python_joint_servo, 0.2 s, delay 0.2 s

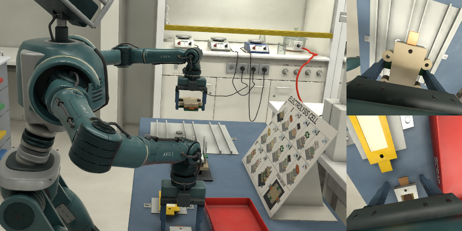R joints 67 78 -89 120 75 -74 -38, 347 -339 12, 0 1 -100, 99 -13 0, 80. L joints 82 57 -77 87 -94 96 -67, 504 346 139, 0 -1 -100, 99 -13 0, 95. Torso joints 382. Base. Camera 128 -1343 619, 17 94 -29, 99 -16 5
right.servo_j([1.176, 1.362, -1.548, 2.100, 1.317, -1.295, -0.670])
right.gripper.move(0.080)
left.servo_j([1.431, 0.989, -1.336, 1.523, -1.648, 1.682, -1.177])
left.gripper.move(0.095)
torso.move(0.382)
base.move(0.000, 0.000, 0.000)

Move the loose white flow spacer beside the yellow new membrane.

right.servo_j([1.166, 1.480, -1.529, 2.048, 1.376, -1.263, -0.844])
left.servo_j([1.433, 0.989, -1.335, 1.525, -1.647, 1.686, -1.175])
left.gripper.move(0.085)
